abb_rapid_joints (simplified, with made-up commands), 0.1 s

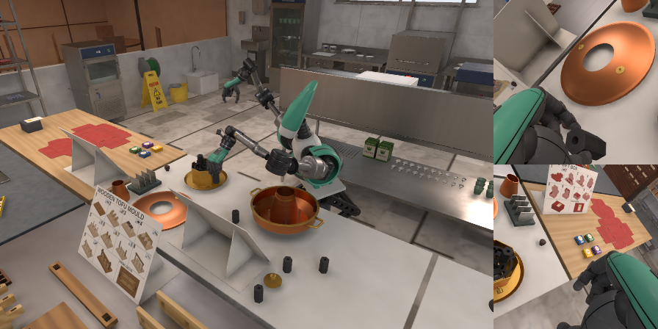R joints 157 52 -81 93 93 -116 52, 449 -260 417, 1 0 -100, 97 -25 1, 28, tips 15 17 124, 15 77 125, 7 43 74, -10 40 66, -21 39 60. L joints 132 27 -97 96 76 -95 92, 586 71 161, 0 1 -100, -89 -45 0, 14, tips 15 -26 124, 15 -65 125, 7 -44 64, -10 -41 58, -21 -40 52. Torso joints 132. Base. Camera 695 1482 981, -17 -86 -48, -98 19 0
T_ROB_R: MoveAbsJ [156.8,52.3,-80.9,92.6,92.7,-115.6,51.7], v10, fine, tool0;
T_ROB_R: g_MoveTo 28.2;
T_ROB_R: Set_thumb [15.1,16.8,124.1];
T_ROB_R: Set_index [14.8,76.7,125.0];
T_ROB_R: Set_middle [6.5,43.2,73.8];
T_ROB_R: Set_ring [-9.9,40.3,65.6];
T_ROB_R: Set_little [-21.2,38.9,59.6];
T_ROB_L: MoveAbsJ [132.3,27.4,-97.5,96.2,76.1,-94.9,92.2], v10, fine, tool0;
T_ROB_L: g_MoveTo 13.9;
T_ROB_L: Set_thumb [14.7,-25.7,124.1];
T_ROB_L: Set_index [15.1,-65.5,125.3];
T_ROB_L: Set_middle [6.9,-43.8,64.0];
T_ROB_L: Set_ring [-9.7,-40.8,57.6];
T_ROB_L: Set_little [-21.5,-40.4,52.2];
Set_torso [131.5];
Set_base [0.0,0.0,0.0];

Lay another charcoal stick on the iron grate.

T_ROB_R: MoveAbsJ [156.7,52.4,-80.9,92.8,92.7,-115.4,51.8], v10, fine, tool0;
T_ROB_R: g_MoveTo 28.8;
T_ROB_R: Set_thumb [15.2,17.0,124.0];
T_ROB_R: Set_index [14.8,76.2,125.0];
T_ROB_R: Set_middle [6.5,43.2,73.9];
T_ROB_R: Set_ring [-9.9,40.4,65.4];
T_ROB_R: Set_little [-20.9,39.0,58.7];
T_ROB_L: MoveAbsJ [133.1,19.2,-94.9,88.3,77.8,-94.6,88.4], v400, fine, tool0;
T_ROB_L: g_MoveTo 0.5;
T_ROB_L: Set_thumb [15.8,-39.2,121.1];
T_ROB_L: Set_index [16.9,-52.0,121.2];
T_ROB_L: Set_middle [6.9,-44.6,62.7];
T_ROB_L: Set_ring [-10.5,-41.5,56.9];
T_ROB_L: Set_little [-21.1,-40.3,52.2];
